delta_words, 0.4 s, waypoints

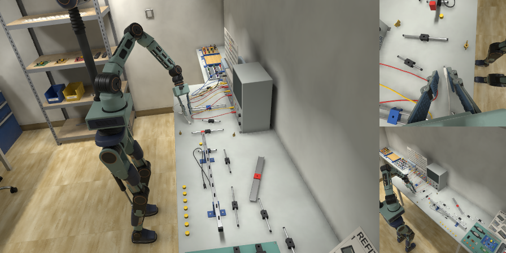R -108 913 1573, 20 88 -43, -90 0 -43, 26. Base. Camera 994, -6 55 84, 99 10 0

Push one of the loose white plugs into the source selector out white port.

R down 6 near 6 tipnear 1 cw 3 tipright 1 B500500500
